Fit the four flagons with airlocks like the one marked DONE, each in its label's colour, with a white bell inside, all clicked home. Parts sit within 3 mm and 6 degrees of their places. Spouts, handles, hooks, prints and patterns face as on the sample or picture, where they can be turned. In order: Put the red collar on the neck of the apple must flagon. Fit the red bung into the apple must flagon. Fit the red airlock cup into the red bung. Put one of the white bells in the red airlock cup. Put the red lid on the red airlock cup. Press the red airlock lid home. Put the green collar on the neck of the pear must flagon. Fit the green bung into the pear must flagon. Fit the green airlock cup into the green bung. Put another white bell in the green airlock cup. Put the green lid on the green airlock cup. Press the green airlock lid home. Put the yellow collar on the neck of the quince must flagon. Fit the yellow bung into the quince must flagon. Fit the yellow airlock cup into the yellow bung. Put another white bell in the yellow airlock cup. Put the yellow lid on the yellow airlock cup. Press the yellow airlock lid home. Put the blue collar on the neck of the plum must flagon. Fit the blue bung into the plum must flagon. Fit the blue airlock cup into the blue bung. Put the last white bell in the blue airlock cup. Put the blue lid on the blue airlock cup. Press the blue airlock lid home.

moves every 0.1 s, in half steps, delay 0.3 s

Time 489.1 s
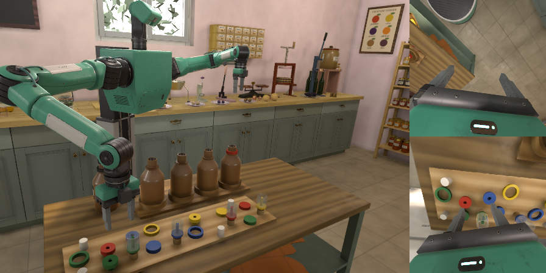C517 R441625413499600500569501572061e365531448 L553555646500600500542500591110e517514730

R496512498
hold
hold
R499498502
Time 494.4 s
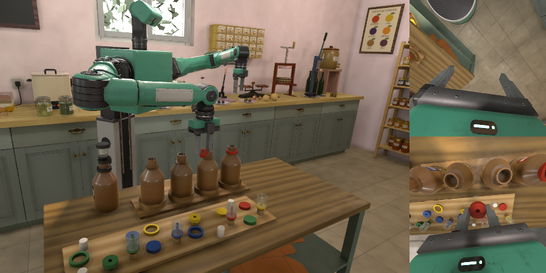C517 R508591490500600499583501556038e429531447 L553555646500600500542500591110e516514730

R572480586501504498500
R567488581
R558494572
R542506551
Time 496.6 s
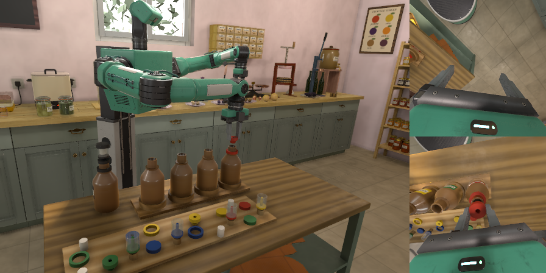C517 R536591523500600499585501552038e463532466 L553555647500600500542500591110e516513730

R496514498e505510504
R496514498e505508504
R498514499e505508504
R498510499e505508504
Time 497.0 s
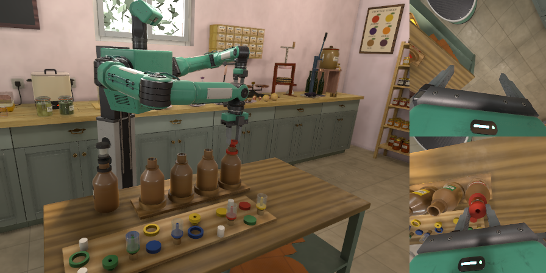C517 R536595523500600499585501552038e463533466 L553555647500600500542500591110e516514730

R498508499e505504504
hold
hold
hold
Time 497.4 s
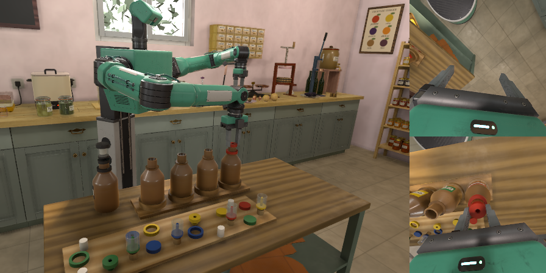C517 R536597523500600499585501552038e463534466 L553555647500600500542500591110e516513730

hold
R497510496
R497518496
R497526496
R497532496
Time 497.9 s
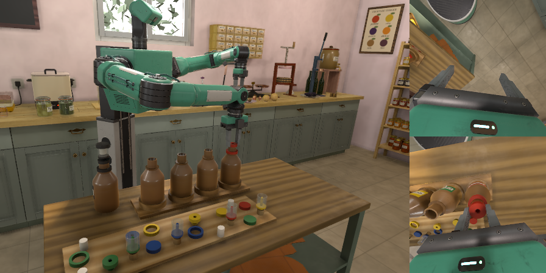C517 R536597523500600499585501552038e463534466 L553555647500600500542500591110e516513730

R497534496
hold
hold
R497522496
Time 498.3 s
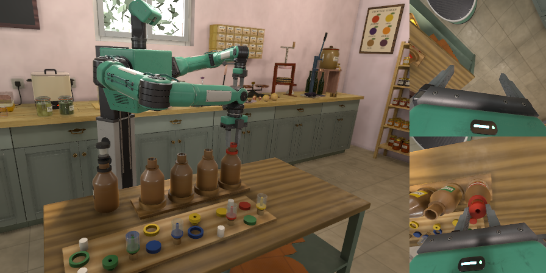C517 R536597523500600499585501552038e463535467 L553555647500600500542500591110e517513730

R496512498
R496506498
R496502498500500500520
R496500498
hold
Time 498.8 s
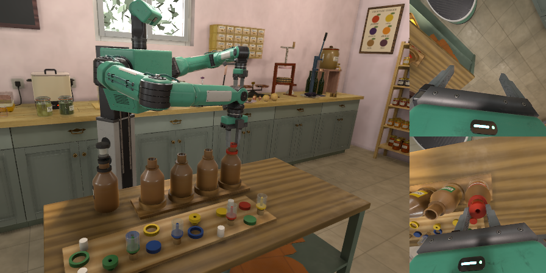C517 R536597523500600499585501552038e463535466 L553555647500600500542500591110e517513730

hold
R496494500
R496482500
R495468496
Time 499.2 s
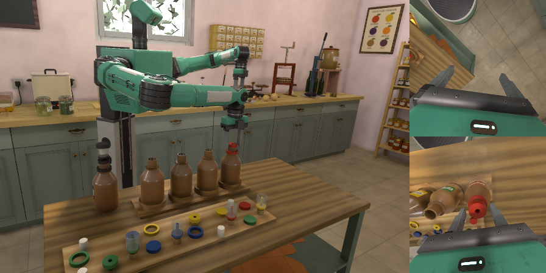C517 R536597523500600499585501552058e463535466 L553555647500600500542500591110e516513730

R495456478
R496452454
R491472422
R489500397
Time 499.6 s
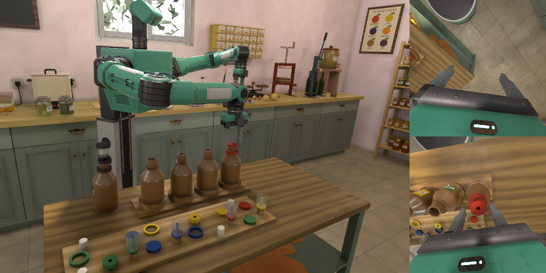C517 R536592521500600499585501552058e462532465 L553555647500600500542500591110e516513730

R488520386
R490530387
R489536388
R489538393
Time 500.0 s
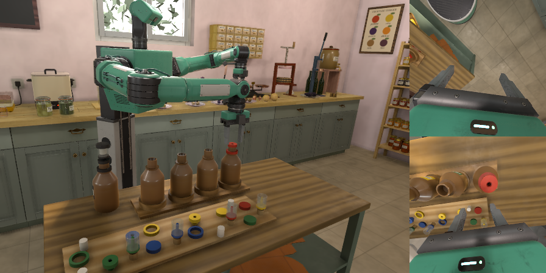C517 R534590502500600499585501552058e452531458 L553555646500600500542500591110e516513730

R489542395
R489546395
R490550395
R491552398
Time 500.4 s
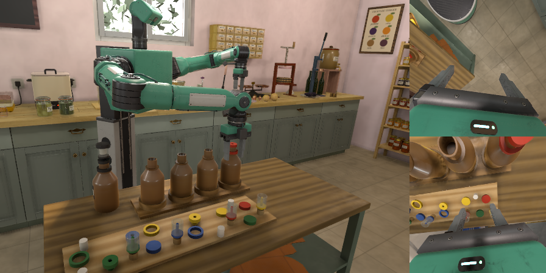C517 R532598479499600499585501552058e443534453 L553555647500600500542500591110e516513730

R491556412
R493554426
R495548451
R495538473
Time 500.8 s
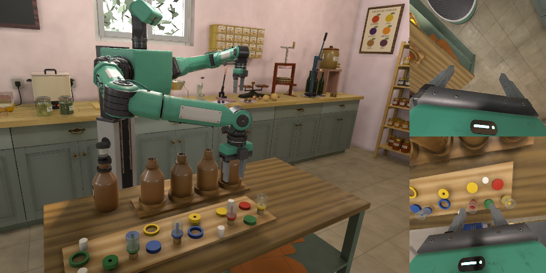C517 R530610457499600499585501552058e439539452 L553555646500600500542500591110e516513730

R498524490
R499512497
R499506502
hold
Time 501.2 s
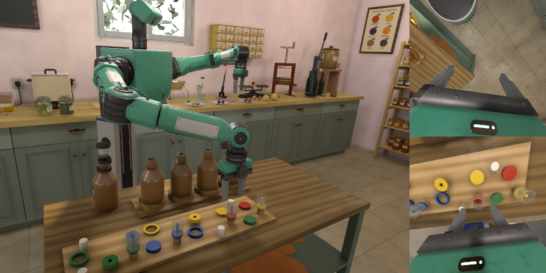C517 R530618450499600499585501552058e439543452 L553555646500600500542500591110e516513730

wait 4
R499496502
hold
hold
hold
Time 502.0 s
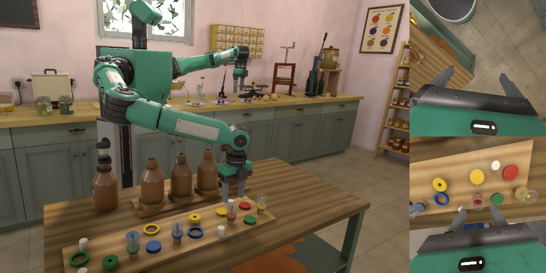C517 R530619450499600499585501552058e439543453 L553555646500600500542500591110e516513730

R497516501
R497532501501502498500
R497538501
R498534499
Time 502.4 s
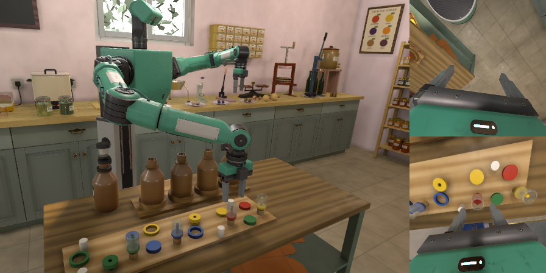C517 R530620450500600499585501552058e439544453 L553555646500600500542500591110e516513730

R498534499e516512508
R498532499
R498522499
R497512501
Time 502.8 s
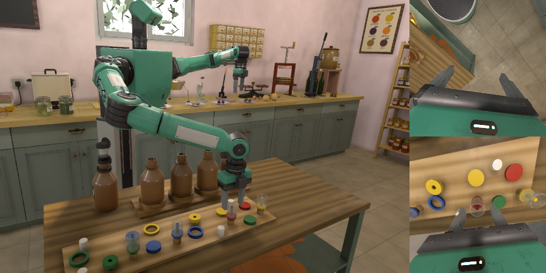C517 R530629450500600499586500552058e440547454 L553555646500600500542500591110e516514730

hold
hold
R497498501500500500460
R497498501500500500460
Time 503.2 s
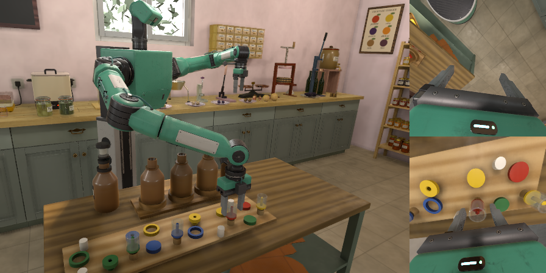C517 R530632450500600499586500552058e441548454 L553555646500600500542500591110e516514730

R497498501500500500460
R498498499500500500490
R498498499500500500490
R497498501500500500490
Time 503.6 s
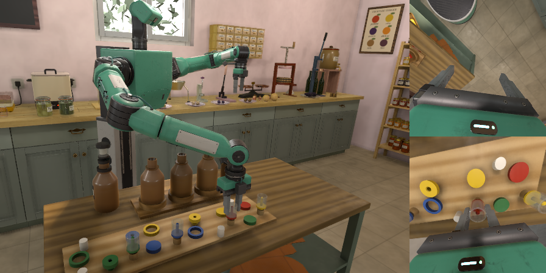C517 R530632450500600499586501552036e441548454 L553555646500600500542500591110e516514730

R497494501
R497480501
R499464502
R499444511
R499428524
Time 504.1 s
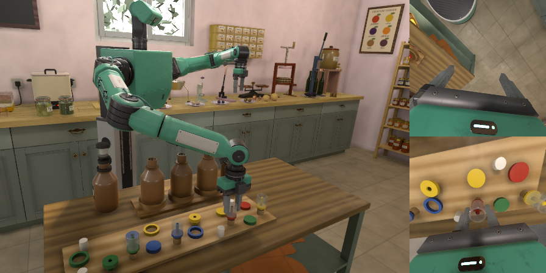C517 R530631450500600499586501552036e441547454 L553555646500600500542500591110e516514730

R501418549
R503420572
R506426585
R504430588
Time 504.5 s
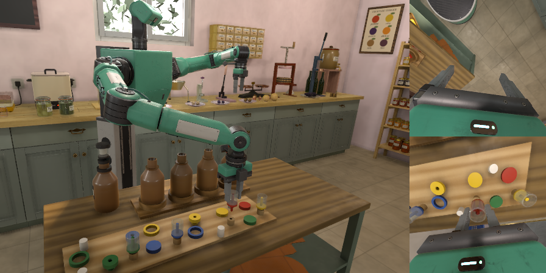C517 R530617455500600499586500552036e439541452 L553555646500600500542500591110e516514730

R505432591
R505434591
R505436591
R504436593
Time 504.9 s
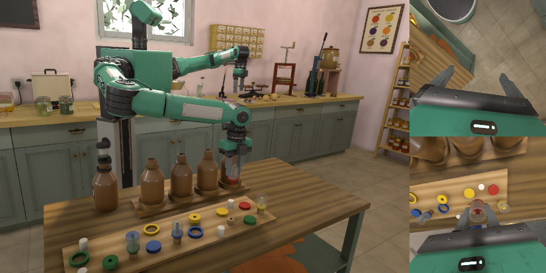C517 R532602474500600499586500552036e442536453 L553555646500600500542500591110e516514730

R503440595e542474523
R505442596e545470526 Le502492496
R505444596
R505448596
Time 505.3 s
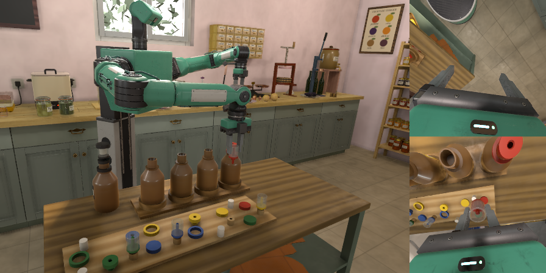C517 R534589494500600499586501552036e448531456 L553555646500600500542500591110e516513730

R506454589
R503468581
R501490558
R501508536
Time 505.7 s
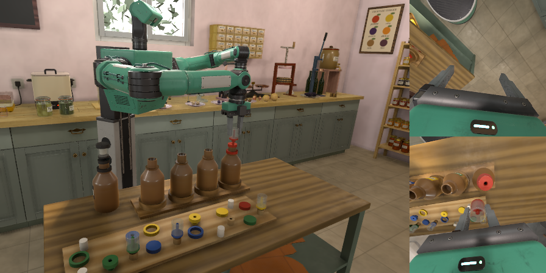C517 R536578514500600499586500552036e458525462 L553555647500600500542500591110e516513730

R499516515
R498510504
R496504498
R496500498500498500500
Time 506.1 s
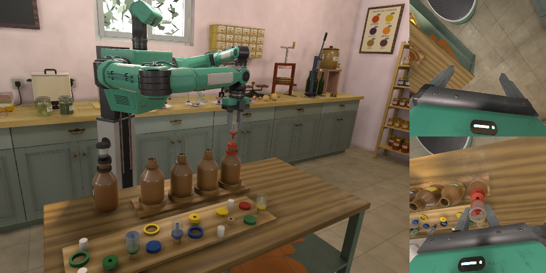C517 R536578523500600499586500552036e463526466 L553555647500600500542500591110e516513730

hold
hold
hold
hold
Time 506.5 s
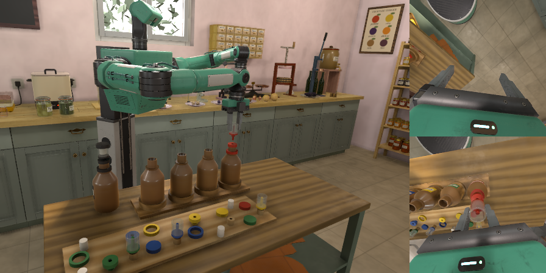C517 R536579523500600499585500552036e463526466 L553555647500600500542500591110e516513730

hold
R496500498
R495500497
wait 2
R498498499
hold
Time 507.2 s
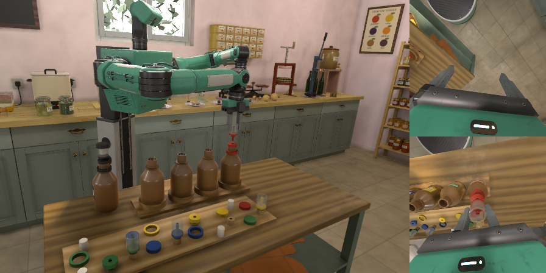C517 R536579523500600499585500552036e463526466 L553555647500600500542500591110e516513730

R498502499
R496506498501500498500
R496512498
R496516498
R498518499
R498518499
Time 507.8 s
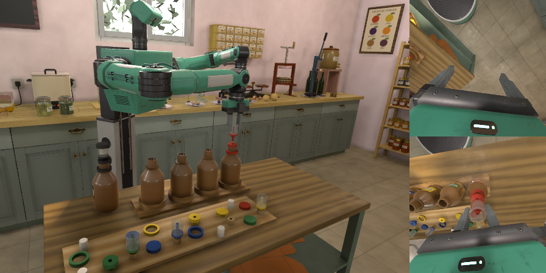C517 R536580523500600500585500552036e462527465 L553555647500600500542500591110e516513730

R498518499
R498518499
R496514498
R496510498
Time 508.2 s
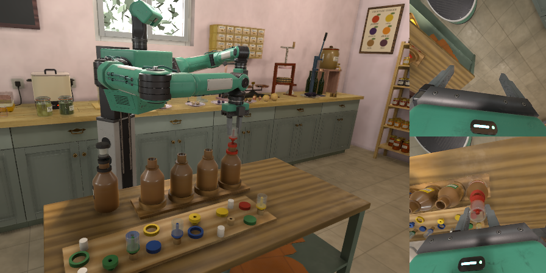C517 R536585523500600500585500552036e462529466 L553555647500600500542500591110e516513730

hold
hold
R498510499
R498518499
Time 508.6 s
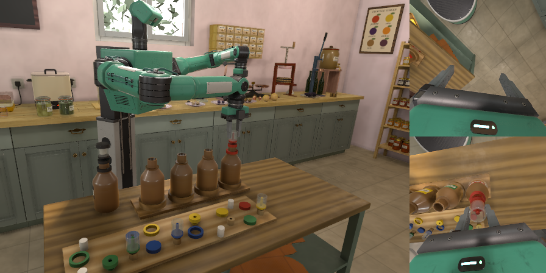C517 R536587523501600500585500552036e462530465 L553555647500600500542500591110e516513730

R498524499
R498530499
R498532499
R498532499
hold
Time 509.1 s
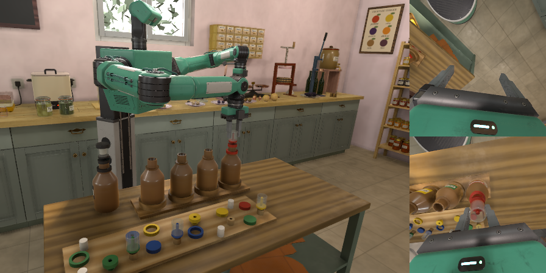C517 R536587523501600499585500552036e462530466 L553555647500600500542500591110e516513730

hold
R496522498
R496512498
R496506498
R496502498500500500518
R496500498
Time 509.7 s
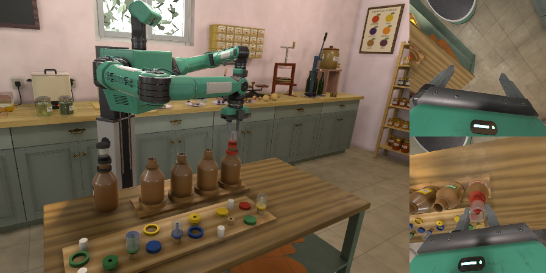C517 R536587523500600500585500552036e462530466 L553555647500600500542500591110e516513730

hold
hold
R497494501
R497484501
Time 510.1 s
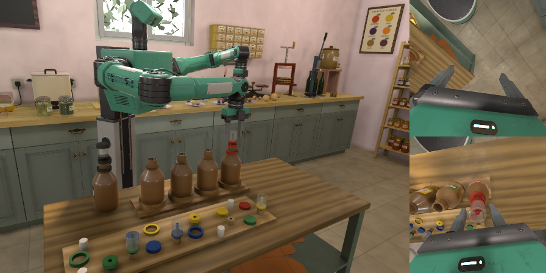C517 R536588523500600500585500552054e462531466 L553555647500600500542500591110e516513730

R498468499
R495446496
R495432487500500500489
R494448462
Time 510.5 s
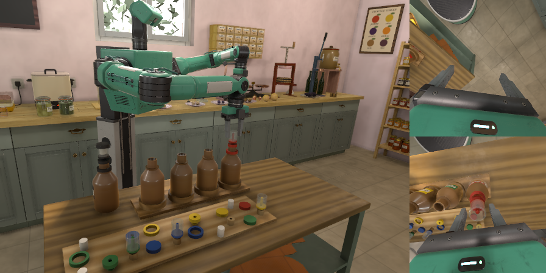C517 R536585523500600500585500552054e462529466 L553555647500600500542500591110e516513730

R492478434
R491514412e459504469
R492540405e458514473 Le507506495
R491558407
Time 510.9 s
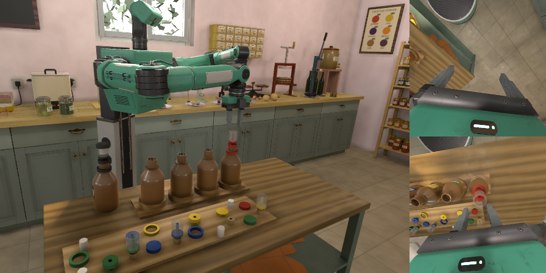C517 R535575515500600500585500552043e458525463 L553555647500600500542500591110e516513730

R491568413
R493574421
R493580426
R494586435
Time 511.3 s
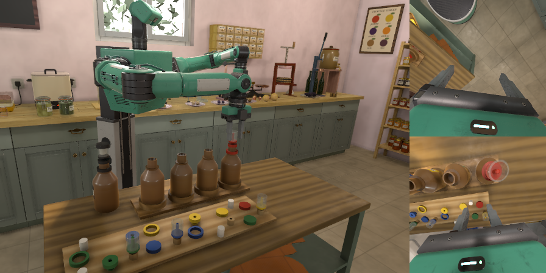C517 R534586496500600500585500552043e449529456 L553555647500600500542500591110e516514730

R494592444
R494598457
R494600466
R497594479
